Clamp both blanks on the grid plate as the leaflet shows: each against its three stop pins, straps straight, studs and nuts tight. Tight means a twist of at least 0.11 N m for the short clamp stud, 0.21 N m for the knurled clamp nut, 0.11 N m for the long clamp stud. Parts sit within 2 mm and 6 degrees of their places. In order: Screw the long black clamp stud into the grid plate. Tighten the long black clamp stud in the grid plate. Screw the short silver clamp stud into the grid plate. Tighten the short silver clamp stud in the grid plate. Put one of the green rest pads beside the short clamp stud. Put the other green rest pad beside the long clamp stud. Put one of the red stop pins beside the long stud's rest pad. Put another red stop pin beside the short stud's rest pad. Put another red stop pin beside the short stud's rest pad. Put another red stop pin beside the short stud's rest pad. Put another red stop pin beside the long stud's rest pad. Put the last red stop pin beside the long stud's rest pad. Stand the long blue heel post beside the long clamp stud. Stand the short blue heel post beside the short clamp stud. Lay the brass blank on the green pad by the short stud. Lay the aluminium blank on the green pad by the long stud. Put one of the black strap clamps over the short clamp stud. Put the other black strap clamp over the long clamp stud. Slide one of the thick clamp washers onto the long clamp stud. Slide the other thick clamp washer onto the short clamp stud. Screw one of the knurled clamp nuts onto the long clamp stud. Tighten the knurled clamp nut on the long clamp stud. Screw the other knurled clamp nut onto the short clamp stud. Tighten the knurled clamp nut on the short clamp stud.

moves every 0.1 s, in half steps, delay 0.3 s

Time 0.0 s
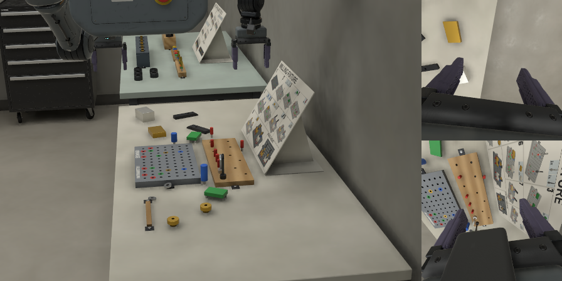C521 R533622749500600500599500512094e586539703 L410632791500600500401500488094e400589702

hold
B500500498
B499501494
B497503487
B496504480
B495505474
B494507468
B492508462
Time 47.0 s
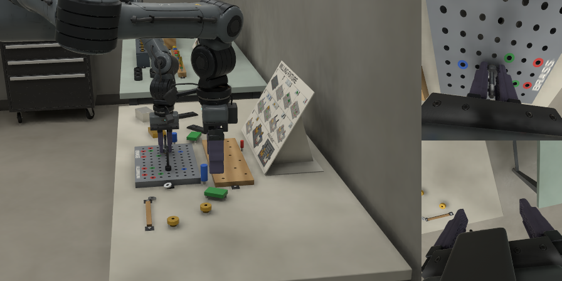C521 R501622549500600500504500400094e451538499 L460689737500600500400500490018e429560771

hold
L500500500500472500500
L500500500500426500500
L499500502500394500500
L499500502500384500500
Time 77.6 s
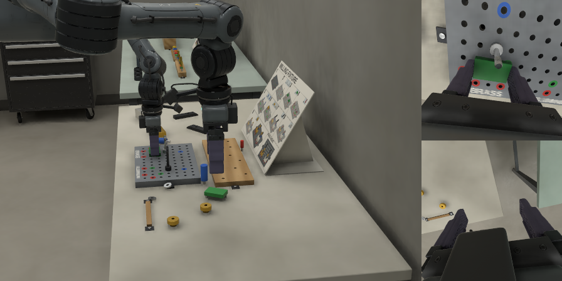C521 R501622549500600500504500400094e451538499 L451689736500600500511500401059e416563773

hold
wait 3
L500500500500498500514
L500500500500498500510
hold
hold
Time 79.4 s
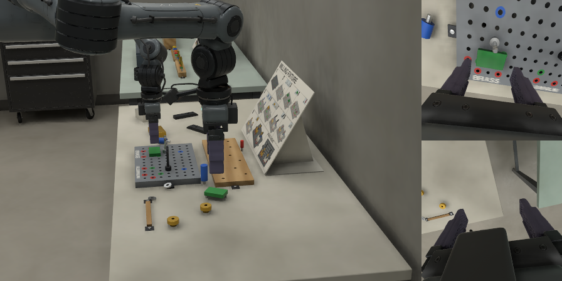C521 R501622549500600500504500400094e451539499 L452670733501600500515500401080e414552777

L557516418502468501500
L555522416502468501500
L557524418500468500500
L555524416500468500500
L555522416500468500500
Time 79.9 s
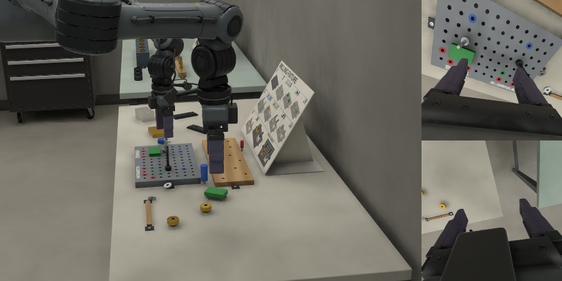C521 R501622549500600500504500400094e451539499 L465668715500600500539500408080e427568768

L555522416500468500500
L555522419500468500500
L554524418500468500500
L555522419501468498500
L554522418501468498500
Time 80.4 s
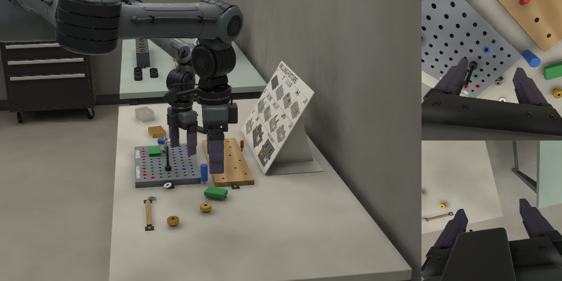C521 R501622549500600500504500400094e451539499 L480674692500600500566500425080e443584748

L554522418500468500500
L554522418500468500500
L547522428501472498500
L534522448499480497500
L520522473498488499500
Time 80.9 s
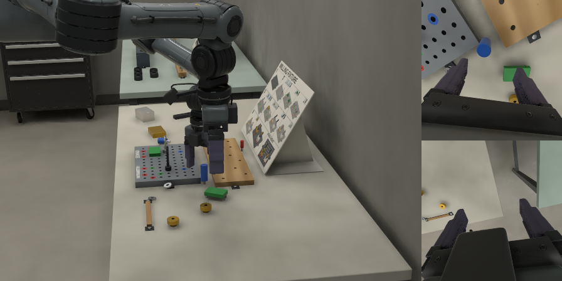C521 R501622549500600500504500400094e451539499 L497682667499600500587501451080e455591724

L508518491
L501510498
hold
hold
hold
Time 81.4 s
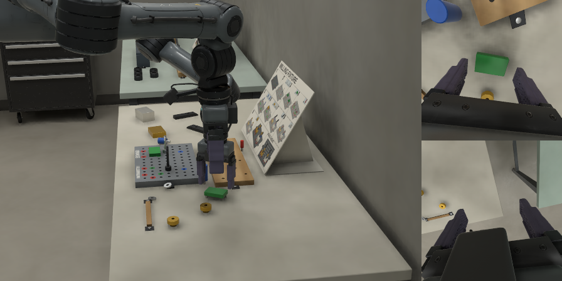C521 R501622549500600500504500400094e451539499 L502686659500600500592500461080e458593714

L500514500
L500528500
L498530499
L500522500
L500512500
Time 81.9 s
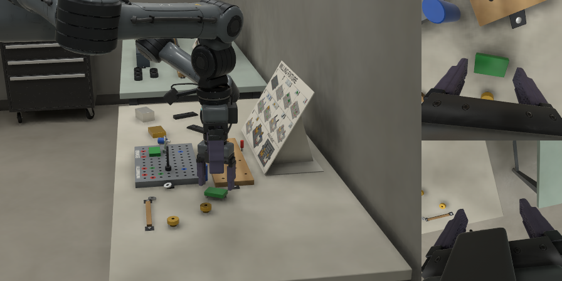C521 R501622549500600500504500400094e451539499 L502690659500600500592500460080e458593714

hold
L500500500
L502500501501500498460
L500500500500500500460
L500500500500500500460
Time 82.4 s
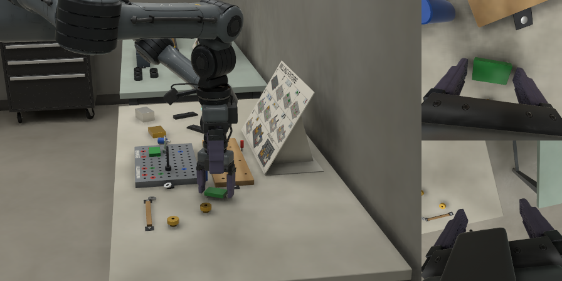C521 R501622549500600500504500400094e451539499 L502693659500600500592500460080e457594712

hold
L500500500500500500460
L500500500500500500460
L500500500500500500490
L500500500500500500490
L500500500500500500490
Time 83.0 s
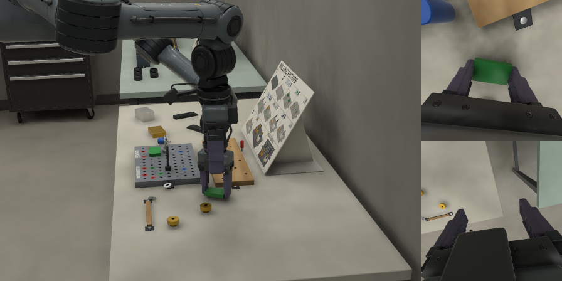C521 R501622549500600500504500400094e451539499 L502693659500600500592500460059e457594712

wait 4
L491474506500506500500
L480450516500512500500
L461446537500526500500
L442452553502538501500
L430454559502544501500
L430452559501546503500e477468583
L430452559501546503500e490450584
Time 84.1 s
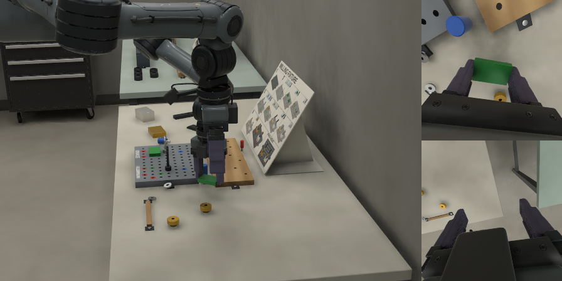C521 R501622549500600500504500400094e451539499 L493682666501600500583499444059e454592726

L432452560500544500500e498436583
L430454559499544502500e484440578
L428454558501546503500e477442571
L427456560501546503500e472440568
L432464560499544502500e458448564
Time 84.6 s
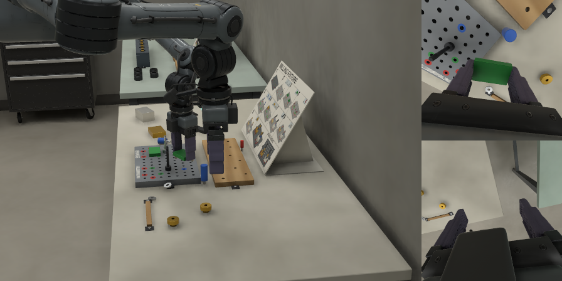C521 R501622549500600500504500400094e451539499 L472667684501600500548500412059e449578749

L440494551500540500500e453466550
L451526537500532500500e450490532
L471548522500518500500e461510512
L488562511500506500500
L498566503500502500500
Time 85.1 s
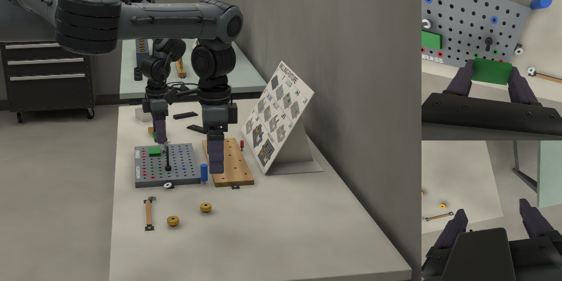C521 R501622549500600500504500400094e451539499 L457664697500600500515500401059e438568764

L502564501
L500558500
L500548500
L500530500
L500516500
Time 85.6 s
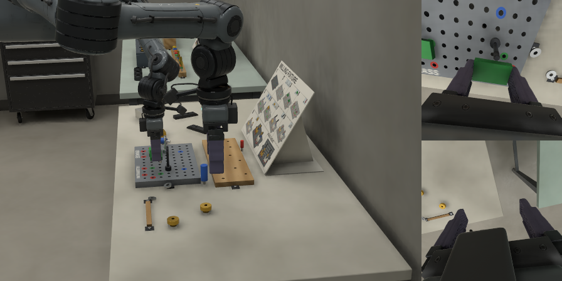C521 R501622549500600500504500400094e451539499 L455682698500600500512500401059e435574761

hold
L500502500
hold
hold
hold
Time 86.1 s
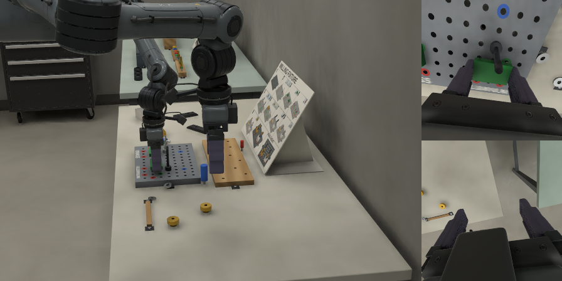C521 R501622549500600500504500400094e451539499 L455686698500600500512500401059e434576760

L500504500
L500508500
L498510499
L498510499
L500510500
L500510500
L500510500
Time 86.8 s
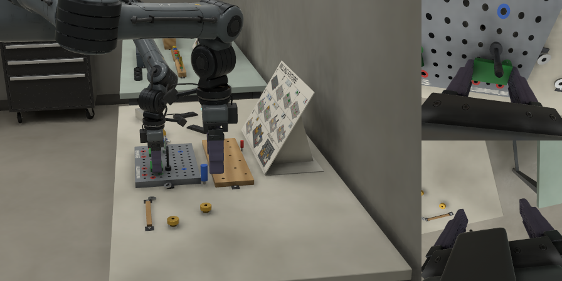C521 R501622549500600500504500400094e451539499 L455688698500600500512500401059e434577759

L500510500
L500500500
hold
hold
hold
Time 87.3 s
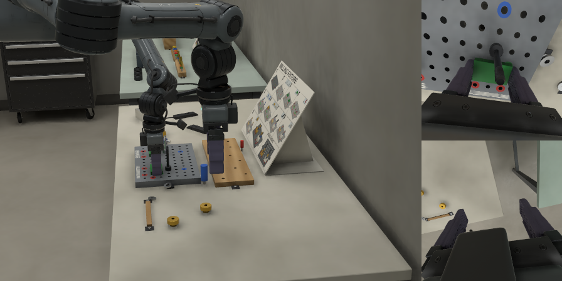C521 R501622549500600500504500400094e451539499 L455690698500600500512500401059e434578759

hold
hold
L500500500500500500514
L500500500500500500510
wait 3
L500480500
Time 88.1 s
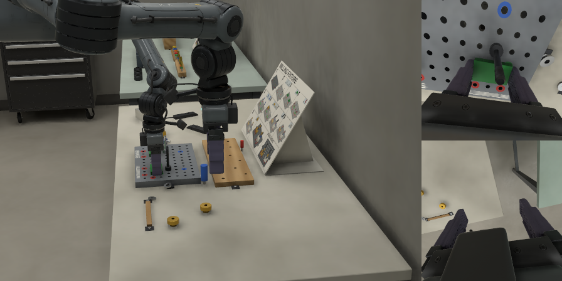C521 R501622549500600500504500400094e451539499 L455690698500600500512500401073e434578759

L500448500500500500461
L505420503
L509404504
L530416513500496500500
L563444525502490501500
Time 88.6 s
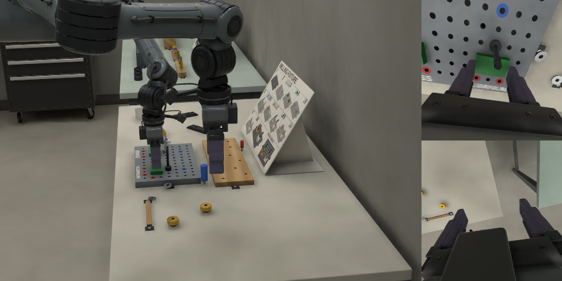C521 R501622549500600500504500400094e451539499 L456680698500600500512500401041e434573762

L587480535502486501500
L596512537499484502500
L596528537499484502500
L597532538500486500500
L597532538501486498500
